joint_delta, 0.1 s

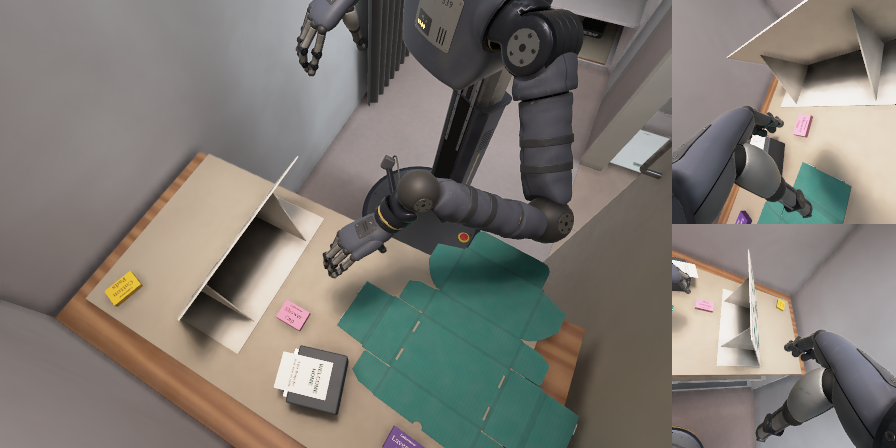R joints 115 18 -78 125 86 -103 105, 373 4 1266, 0 0 -100, 100 0 0, 96, tips 15 -12 123, 21 106 124, 4 106 125, -13 107 122, -28 104 102. L joints 17 45 -9 120 40 -82 10, 515 301 1034, 9 9 -99, -96 28 -6, 96, tips 15 12 123, 21 -106 124, 4 -106 125, -13 -107 122, -28 -104 102. Torso joints 798. Base. Camera 669 575 1782, -18 -43 -89, -86 51 -7

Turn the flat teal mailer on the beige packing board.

R501500501500501500500500 L480415524504423463499500 B500500500
